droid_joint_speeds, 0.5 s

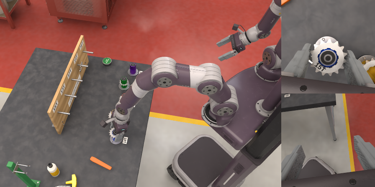R joints 26 -7 37 143 99 44 12, 312 -143 215, 49 52 -70, 72 -69 -2, 94. L joints 48 35 33 88 153 -13 48, 340 536 65, 7 23 -97, 94 -34 -1, 63. Torso joints 784. Base. Camera -171 842 1252, 43 -38 -82, -64 -77 3

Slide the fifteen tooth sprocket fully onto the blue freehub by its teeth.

[0.00, 0.00, 0.00, 0.00, 0.00, 0.00, 0.00, 0.00, 0.00, 0.03, 0.04, -0.06, -0.07, 0.00, 0.09, 0.43, 0.000, 0.000, 0.000, 0.000]
